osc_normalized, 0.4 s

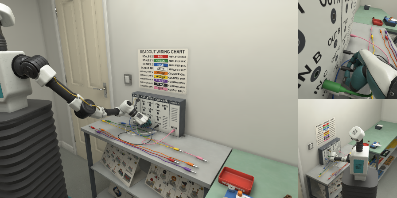R 435 -662 35, 44 -23 -87, -46 -89 0, 1, tips 16 35 106, 18 58 108, 7 45 63, -10 42 56, -22 42 51. Base. Camera -755 -966 595, 93 23 -28, 23 -97 -2

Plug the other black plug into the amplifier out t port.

[0.066, -0.019, 0.006, -0.006, -0.026, 0.009, 0.99, 0.006, 0.040, -0.035, 0.007, -0.038, -0.030, 0.000, 0.000, 0.000, 0.000, 0.000, 0.000, 0.000, 0.000, 0.000, 0.000, 0.000, 0.000]
